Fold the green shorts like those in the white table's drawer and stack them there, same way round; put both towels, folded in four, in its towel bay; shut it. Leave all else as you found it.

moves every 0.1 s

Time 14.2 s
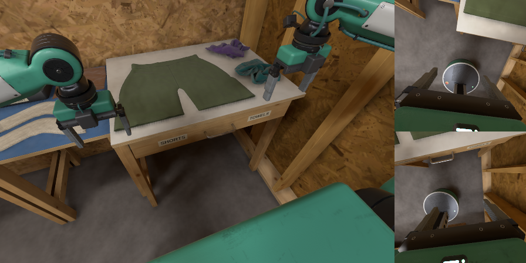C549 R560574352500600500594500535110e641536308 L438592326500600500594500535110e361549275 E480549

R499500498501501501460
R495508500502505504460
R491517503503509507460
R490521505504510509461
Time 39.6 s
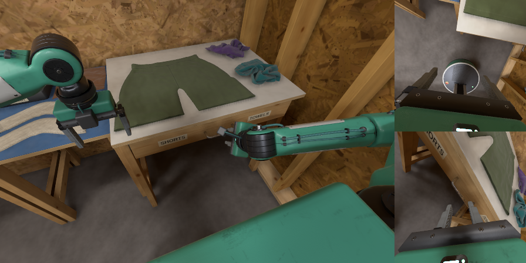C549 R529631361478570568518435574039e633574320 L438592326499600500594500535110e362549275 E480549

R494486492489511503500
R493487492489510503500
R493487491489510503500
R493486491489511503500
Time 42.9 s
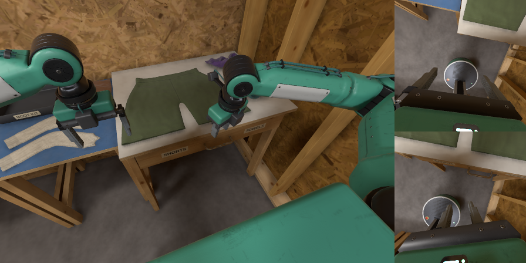C549 R517607345489599513576500565039e615568338 L438592326499600500594500535110e362549275 E480549

hold
hold
hold
R500498498
B502500498
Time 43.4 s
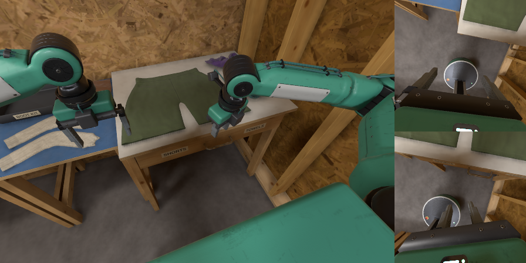C549 R517606345489599513576500565039e615568337 L438591326500600500594500535110e362548275 E480549

B508501493
B516503487
B525504481
B532505475
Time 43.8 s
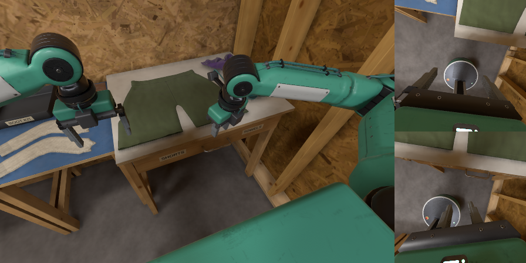C549 R517606346489598513576500565039e615568339 L438591326499600500594500535110e361549276 E480549

B539505469
B544506464
B549506461
B552507458
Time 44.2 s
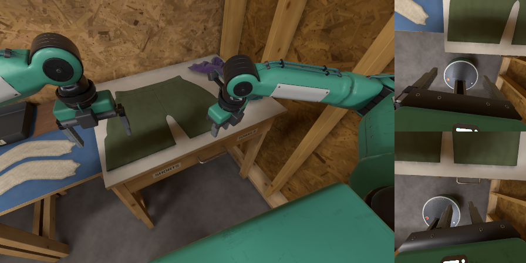C549 R517606346489599513576500565039e615568338 L438591326500600500594500535110e362549275 E480549

B555507456
B556507455
B557507455
B556507456
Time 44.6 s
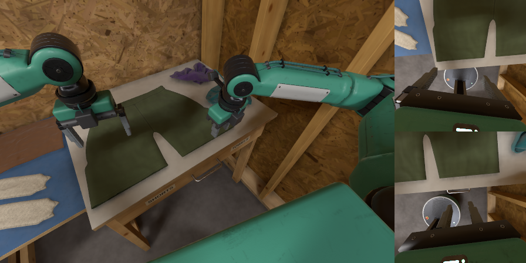C549 R517606345489599513576500565039e616568338 L438591326500600500594500535110e362548275 E480549

B553507457
B549506460
B545506464
B539505469
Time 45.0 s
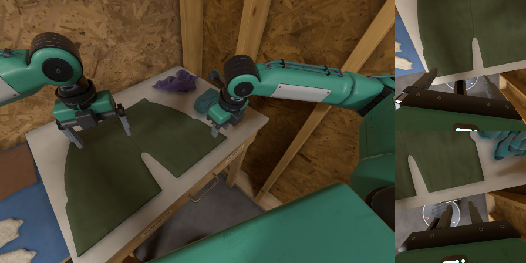C549 R517606345489599513576500565039e616567337 L438591325500600500594500535110e362548274 E480549

L500499498 B533505473
B526504479
B518503486
B509501492
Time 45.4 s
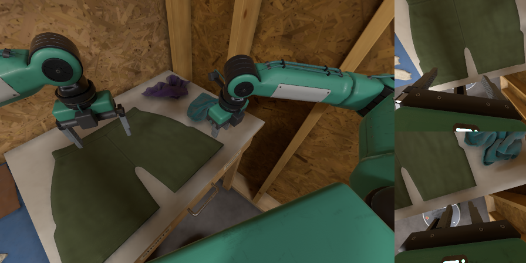C549 R518606345489599513576500565039e616567337 L438591325500600500594500535110e362548274 E480549

hold
hold
hold
hold
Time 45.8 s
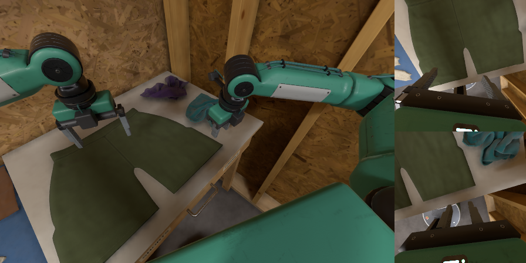C549 R517606345489598513576500565039e615568338 L438591326499600500594500535110e361548275 E480549

hold
hold
hold
hold
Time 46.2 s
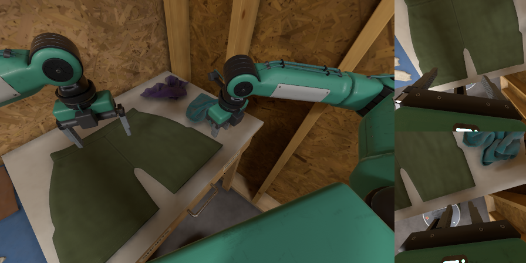C549 R517606345489599513576500565039e615568337 L438591326500600500594500535110e362548275 E480549

hold
hold
E507501
E530503
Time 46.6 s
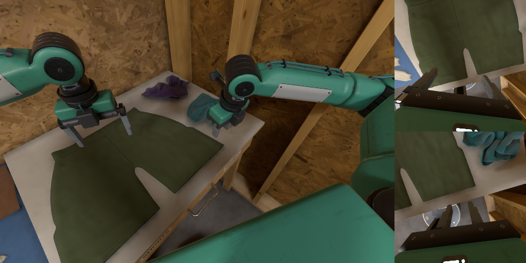C549 R519606345489599513577500564039e617568335 L440591327500600500594500533110e362548277 E481549

E562505
E593507
E610508
E608508
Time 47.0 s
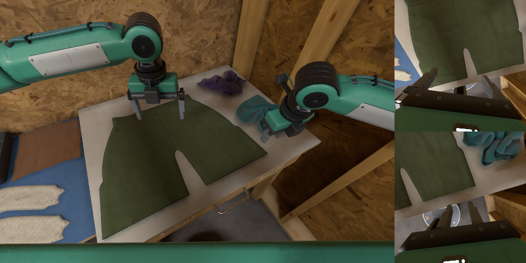C551 R561606330495599516595500530039e648567284 L481591343500600500600500495110e390548327 E503550

E587507
E553504
hold
hold
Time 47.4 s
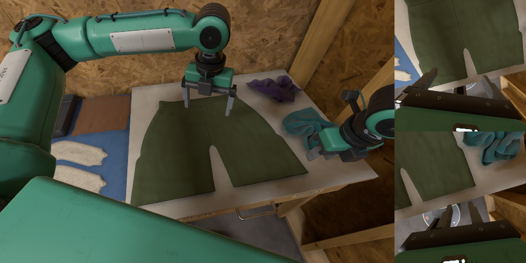C552 R582605313499599517600500506039e656567248 L507590345500600500596500472110e416548350 E517552

hold
hold
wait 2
R483504498501496500505 L492504508501498500460
R468508497501493501500 L486509517502496500460
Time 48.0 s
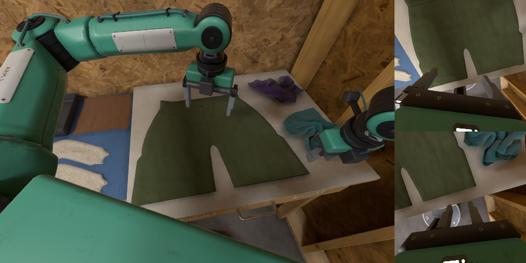C552 R580606312498598518600500508040e655568249 L507591346500600501596501472109e415548351 E517552

R461509498501492501500 L483511522502495499460
R461509498502492501500 L482511522502495499460
R462510497502492501500 L483511520502495500475
R464510497502492501500 L485510519502495500500
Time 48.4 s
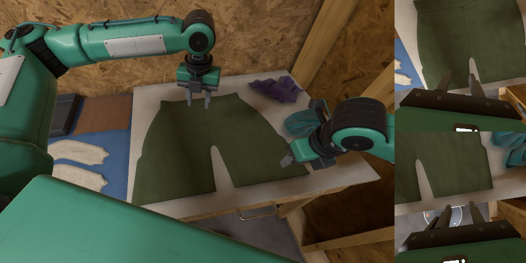C552 R564611311495598519598501520044e650573261 L500597356500600504598501480044e408551348 E517552

R464509497502492501500 L485510520503496500500
R463509497502491501500e480509529 L484511521503496500500
R463510497502491501500e479509528 L483511521502495500500
R463510497502492501500e476510528 L483510521502495500500
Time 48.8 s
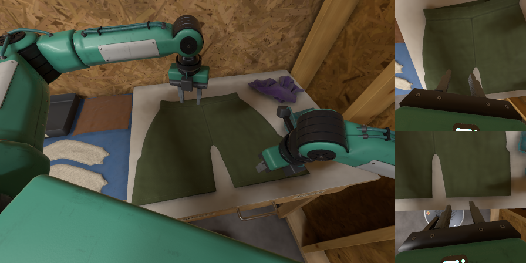C552 R548615310491597521594502533044e641577274 L493602365500600507599501487044e402554346 E517552

R463509497501492501500 L485510520503495500500
R464509497501492501500 L485510520503495500500
R464510497502492501500 L484510520502495500500
R463510497502492501500 L484510520502496500500e492502496
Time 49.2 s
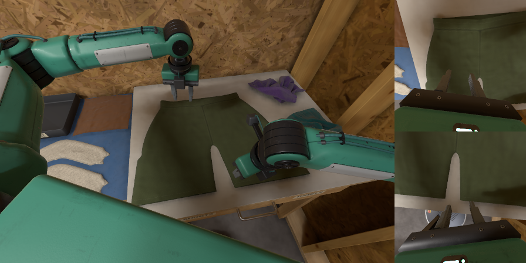C552 R531620309487597522590502544044e629582286 L486606375499599510600502494044e397556344 E517552

R463509496502492501500 L485510520502496500500
R464509496502492501500 L485510520503495500500
R465509497502491502500 L485510520503495500500
R464510497502491502500 L485510520502495500500
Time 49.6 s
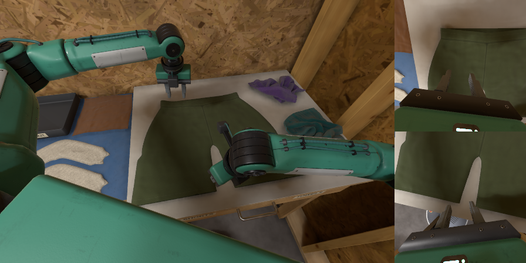C552 R515625308483596523583502556044e616587295 L479611384498599514600501501044e394557342 E517552

R465510497502492501500 L485510520502495500500
R465509496502492501500 L485510520503495499500
R464509496502492501500 L485510520503496499500
R464510496501492501500e469503513 L485510520502496500500
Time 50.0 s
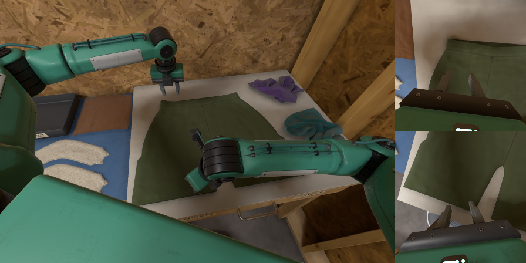C552 R499629307479595523575501566044e602591302 L472617394498599516600500509044e391560340 E517552

R464509497501492501500e470503511 L485510520502495500500
R465509497502492501500 L486510520503495500500
R465509496502492501500 L486510519503495500500
R465509495502492501500 L486510518502496500500
